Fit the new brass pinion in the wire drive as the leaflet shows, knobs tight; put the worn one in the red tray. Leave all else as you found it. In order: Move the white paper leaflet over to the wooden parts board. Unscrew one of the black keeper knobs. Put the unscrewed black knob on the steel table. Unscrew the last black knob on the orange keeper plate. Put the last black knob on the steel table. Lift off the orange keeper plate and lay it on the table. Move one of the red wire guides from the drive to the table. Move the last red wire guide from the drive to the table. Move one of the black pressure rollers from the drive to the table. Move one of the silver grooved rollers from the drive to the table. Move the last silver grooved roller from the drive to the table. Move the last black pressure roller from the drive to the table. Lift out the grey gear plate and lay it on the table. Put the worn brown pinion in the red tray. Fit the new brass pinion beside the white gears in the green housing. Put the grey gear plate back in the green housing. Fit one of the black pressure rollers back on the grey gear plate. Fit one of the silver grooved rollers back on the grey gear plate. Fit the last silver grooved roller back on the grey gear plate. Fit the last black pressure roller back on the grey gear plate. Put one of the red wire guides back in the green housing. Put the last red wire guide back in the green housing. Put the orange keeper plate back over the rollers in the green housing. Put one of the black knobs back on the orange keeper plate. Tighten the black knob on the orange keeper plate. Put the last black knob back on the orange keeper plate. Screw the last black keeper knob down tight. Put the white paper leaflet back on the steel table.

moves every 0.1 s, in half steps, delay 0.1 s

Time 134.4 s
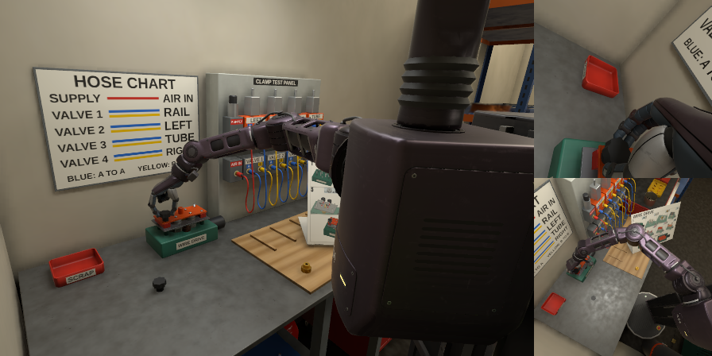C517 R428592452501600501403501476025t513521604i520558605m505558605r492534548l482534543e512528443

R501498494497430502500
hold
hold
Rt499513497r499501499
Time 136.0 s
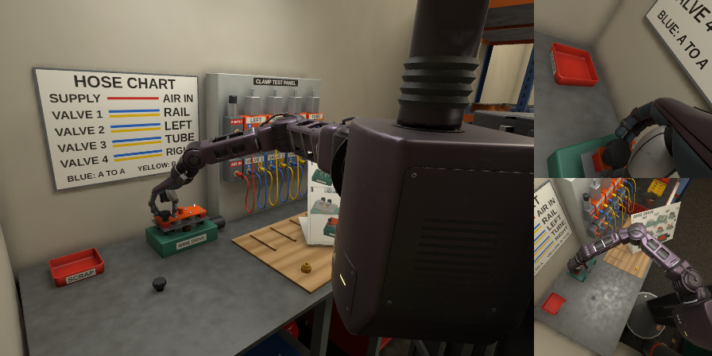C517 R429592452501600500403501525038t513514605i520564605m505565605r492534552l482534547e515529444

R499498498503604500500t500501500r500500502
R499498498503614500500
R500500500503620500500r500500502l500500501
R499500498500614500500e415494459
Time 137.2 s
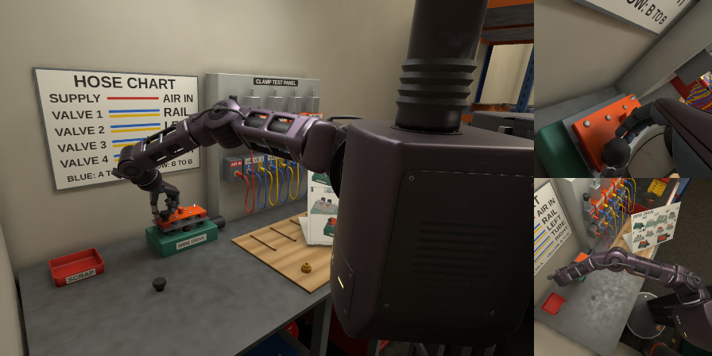C517 R428592452500600500548500588037t513515605i520564605m506564605r492534555l482533550e479521419

Rt500503500i500498501m500497500
R499498496500498500500t500505500i500496501m500495500
R502498496500496500500t500505500i500495500m500494500
R503498498500494500500t500505500i500493500m500494500
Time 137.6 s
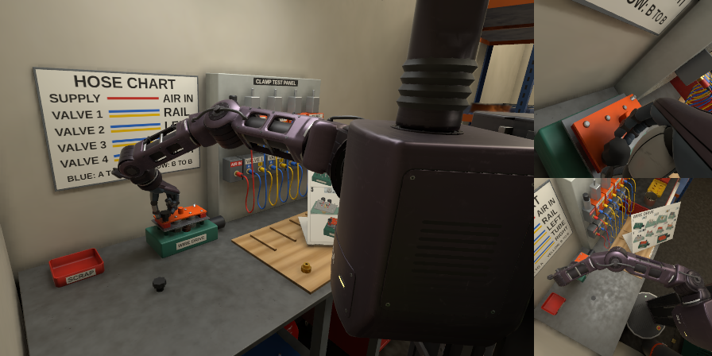C517 R428592452500600500547500588031t513518605i520562606m506561606r492534555l482533550e479522419

R502498499500490500500t500505500i500493500m500499500
R500498497500480500500t500501499i500499499m500499499e512484509
R502498496500460500500t500506498i500497498m500497498r500500499l500500499
R503500498498440501500t501511497i499495498m499493498r500500497l500500498e549484549
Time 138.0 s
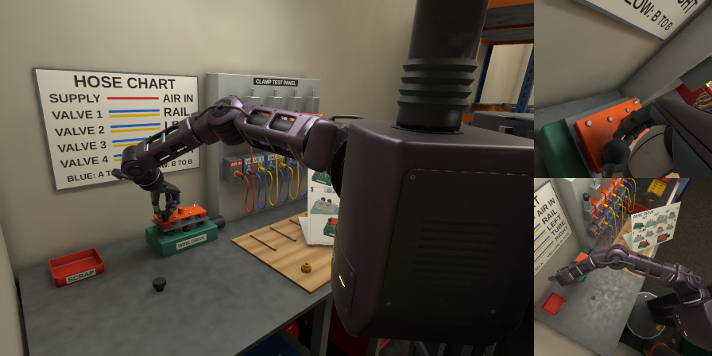C517 R428592452501600500538500593027t513520605i520559606m506560605r492534555l482533550e480520420

R503500498498416501500t500509498i499495499m500494499l501500498e578500572
R503498498498396501500l501501498e600526585
R502498496500386500500t499510498i499495499r500500498l501501498e604534577
R500496497501386502500t499511498i499494499m500494498r500500498
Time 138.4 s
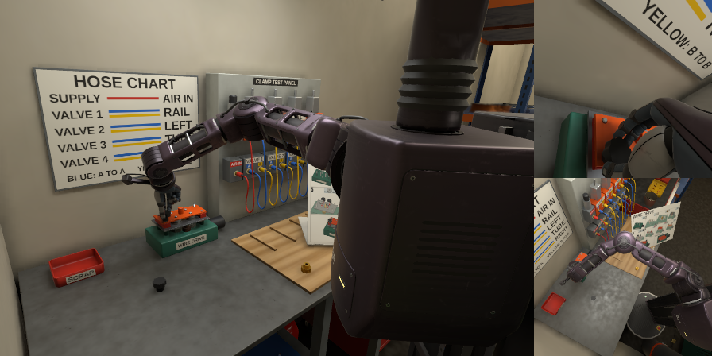C517 R428592452501600499479501598025t514521604i520559605m505558605r492534553l483533548e493519432

R502498496500384503500t499512497i500493499r500500498l500500498e591528549
R502498496498386501500i500494499r500500498l500500498
R502498499498398501500m500493498r500500498
R502498499498410501500
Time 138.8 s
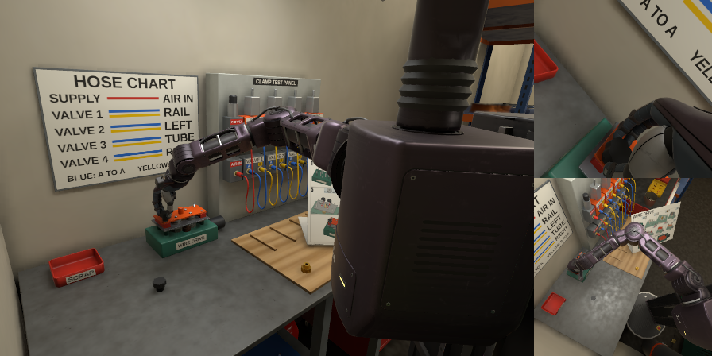C517 R428592452501600500422501562024t513521604i520558605m505559605r492534550l482533546e510525442

R502498499498418501500r500501498l500501498
R502498499501422502500
R499498498501424502500
R499496498501420502500e480536490
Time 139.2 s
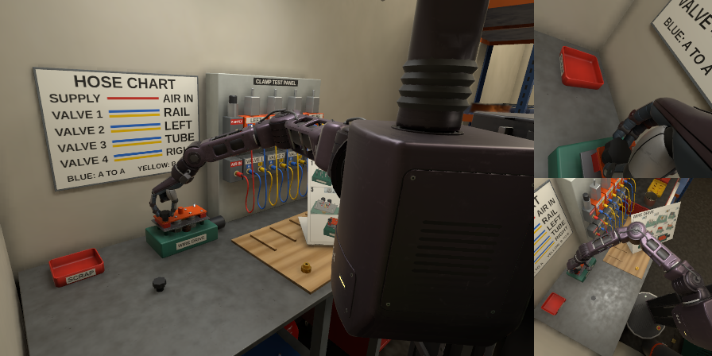C517 R428592452500600500400500503024t513521604i520558605m505558605r492534548l482534543e514526444

R499498498500410500500m500494498r500501499l500501499
R500498497500406500500
R501498494498432501500
R501498494498466501500
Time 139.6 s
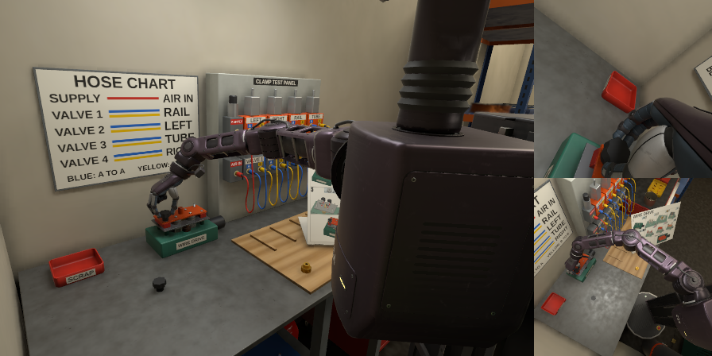C517 R428592452500600500415500448025t514520604i520557605m506557605r492535547l482535543e507533441

hold
hold
hold
R502498496502506499500t499507498i499497499m500497499
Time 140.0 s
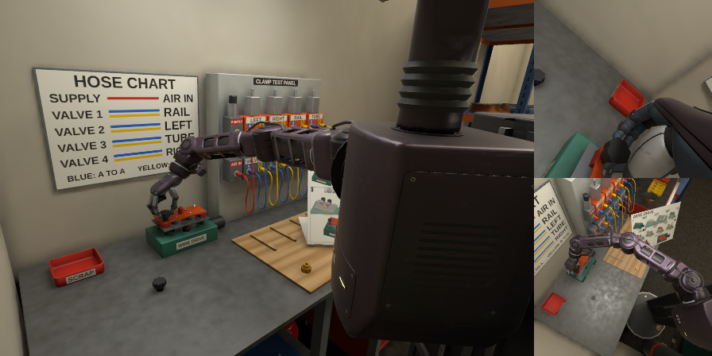C517 R428592452500600500419499441025t514520604i520557605m505557605r492535547l482535543e503535439

R502496496500516500500t500501500i500499500m500499500
R500498497500536500500t500498500i500502500m500502500
R502498499502556499500t501496500i500505500m500504500
R503498498502572499500t501495500i500507500m500506500r500500501l500500501
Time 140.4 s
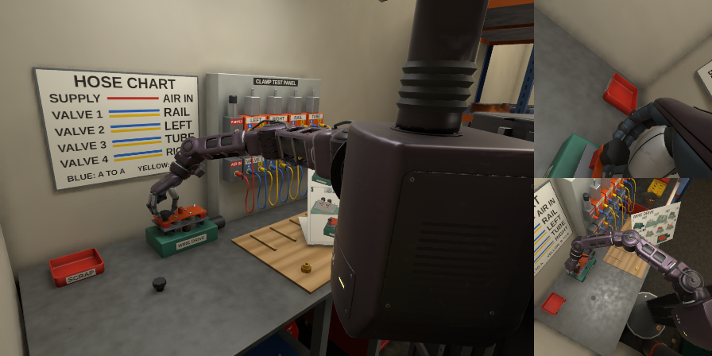C517 R428592452500600500411500455028t513518604i520558605m506558605r492535547l482535542e507534440

R502498496500578500500t500496500r500500503l500499503
R502498496498580501500t499498500i500503500r500499503l501497504
R501498494498580501500t499500500r500499506l500499503
R501498494500582500500
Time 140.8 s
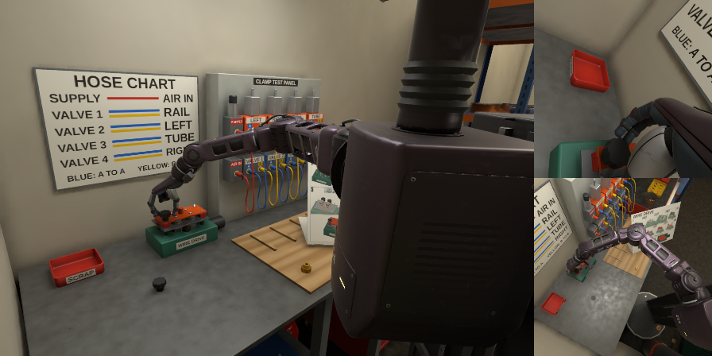C517 R428592452501600500400501506038t513514604i520564605m506564605r492535550l482533546e514530444

R500498497500586500500l500500501
R500498500501598502500r500500502l500500502
R499498498501610502500
R499498498503618500500r500500501
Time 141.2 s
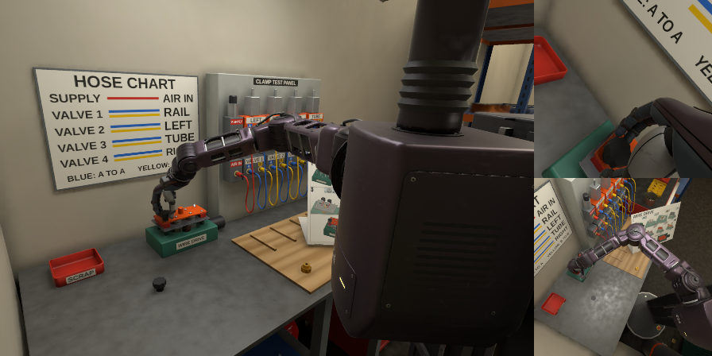C517 R429592452500600499422501563037t513514604i520564605m506564605r492534554l482533548e513529443

R499498498502618499500r500500501l501499502
R500500497502612499500e411488454
R502502496500608497500
R503500498500606497500
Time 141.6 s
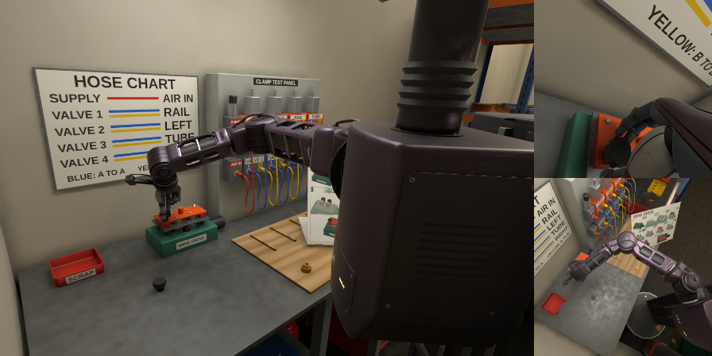C517 R428592452500600499488501599037t513514604i520564605m506564605r492534555l482533550e499529437

R503498500500608497500e388454396
R498488501503578500500e416468413
R494484499504538502500
hold
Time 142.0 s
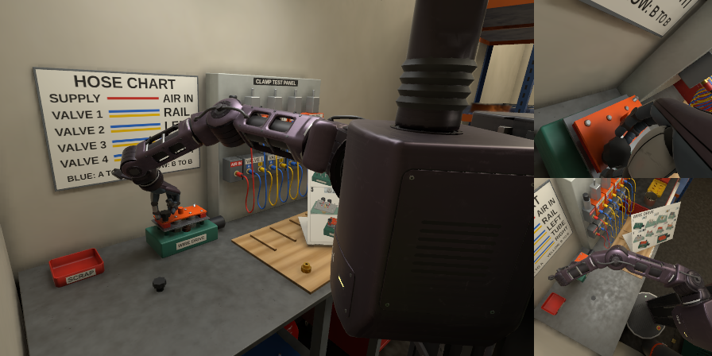C517 R428592452500600500546500589037t513514604i520564605m506564605r492534555l482533550e480521420

R504498499
hold
hold
Rt500504500i500496500m500496500
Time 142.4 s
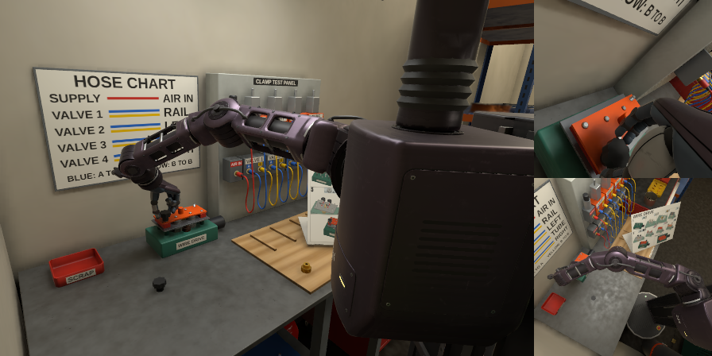C517 R428592452500600500548500588037t513514604i520564605m506564605r492534555l482533550e479521418

R503498498500498500500t500505500i500495500m500495500
R503498498500496500500i500495500m500495500
R502498499500494500500t500504500i500495500m500494500
R502498499500490500500t500504500i500495500m500494500
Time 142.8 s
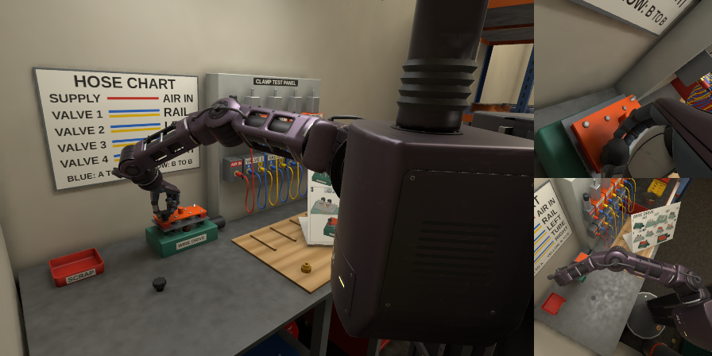C517 R428592452501600500546500589028t513519604i520560605m506560606r492534555l482533550e479521419

R502498496500480500500t499501500i500495500m500499500
R502500496498460501500t500503500i499499500m500498499
R502500496498440501500t500509498i499497499m500496498r500500498l500501499e553486551
R502500496500414500500t500512497i499495498m500493497l500500498e578502572
